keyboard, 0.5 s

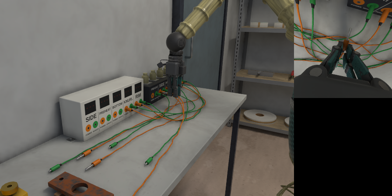R 124 349 1121, -1 100 1, 60 0 80, 12. Camera 433, 0 32 95, 100 1 0

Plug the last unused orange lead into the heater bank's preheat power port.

> a30 f29 w29 q3 x12
